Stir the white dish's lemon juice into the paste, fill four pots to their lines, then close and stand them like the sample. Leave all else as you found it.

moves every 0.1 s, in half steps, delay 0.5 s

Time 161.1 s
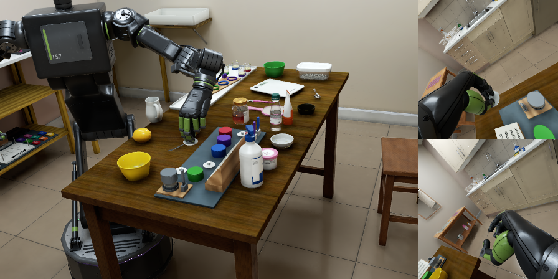C527 R313653568591526467466500406009t518530606i518565608m506543574r490540566l479539560e242625672 L478639525493600497540506591003t515463624i524444625m506446625r490458556l478458551e475611617

B459510572
B457510576
B456510578
B456510579
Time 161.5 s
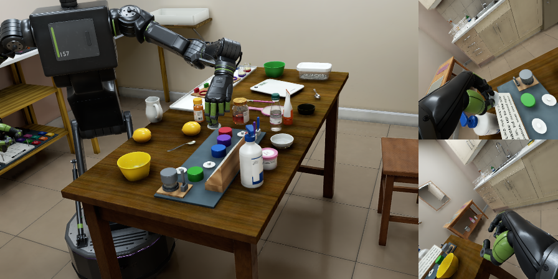C527 R328653574594526479478500402009t518530606i518565608m506543574r490540566l479539560e244625668 L497638553493600496528506596003t515463624i524444625m506446625r490458556l478458551e482612640

B457510577
B459510573
B462509567
B467508560
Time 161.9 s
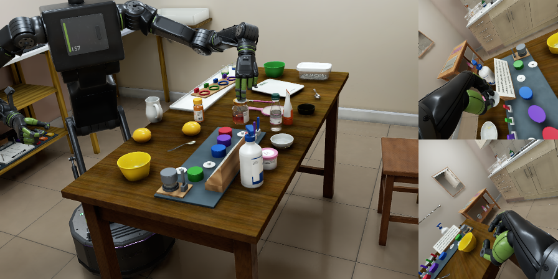C527 R351653587596527500500500400009t518530606i518565608m506543574r490540566l479539560e248625661 L521639604494600494506506600003t515463624i524444625m506446625r490458556l478458551e486612683

B472507551
B478506541
B483505530
B490503519
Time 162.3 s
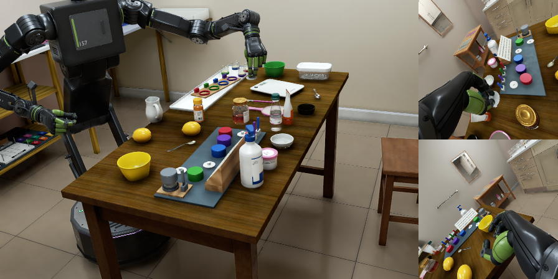C527 R369653603595526519520500402009t518530606i518565608m506543574r490540566l479539560e254625654 L532638654496600493486506599003t515463624i524444625m506446625r490458556l478458551e481611731

hold
hold
hold
hold
